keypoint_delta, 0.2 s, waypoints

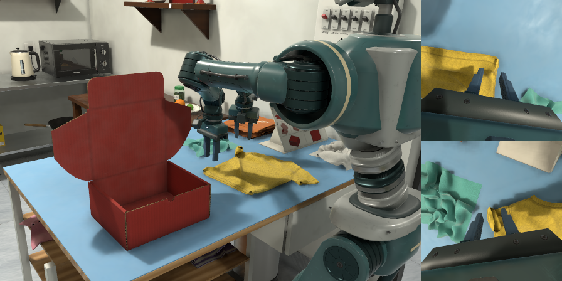R 143 492 1459, 4 98 20, 95 2 -31, 40. L 16 502 1259, -1 100 0, -63 0 78, 36. Base. Camera 570, 1 33 94, 100 -3 0

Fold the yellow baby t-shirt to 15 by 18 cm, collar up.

R496517499501501498502499502 L496522504500500499502500500 B500500500
